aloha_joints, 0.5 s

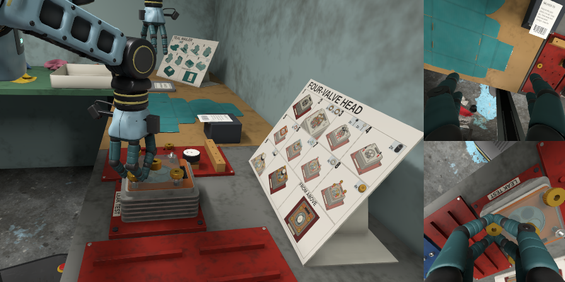R joints 44 111 -65 133 -92 66 162, 292 -408 917, 0 0 -100, 73 69 0, 0, tips 19 -6 130, 19 5 131, -19 6 131, -19 -5 130. L joints 104 32 -90 83 -79 99 -37, 518 134 1090, 0 0 -100, 0 -100 0, 112, tips 19 66 131, 19 -66 131, -19 -66 131, -19 66 131. Torso joints 711. Base. Camera 155 -934 1213, 47 80 -38, 87 -48 7
[1.814, 0.552, -1.566, 1.453, -1.380, 1.725, -0.654, 1.00, 0.019, 0.066, 0.131, 0.019, -0.066, 0.131, -0.019, -0.066, 0.131, -0.019, 0.066, 0.131, 0.768, 1.944, -1.131, 2.321, -1.599, 1.149, 2.833, 0.00, 0.019, -0.006, 0.130, 0.019, 0.005, 0.131, -0.019, 0.006, 0.131, -0.019, -0.005, 0.130, 0.711, 0.000, 0.000, 0.000]

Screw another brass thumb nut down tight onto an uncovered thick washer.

[1.814, 0.553, -1.566, 1.455, -1.380, 1.725, -0.653, 1.00, 0.019, 0.066, 0.131, 0.019, -0.066, 0.131, -0.019, -0.066, 0.131, -0.019, 0.066, 0.131, 0.768, 1.952, -1.134, 2.327, -1.597, 1.143, 2.975, 0.00, 0.018, 0.001, 0.127, 0.019, -0.007, 0.126, -0.019, -0.005, 0.126, -0.019, 0.004, 0.126, 0.711, 0.000, 0.000, 0.000]
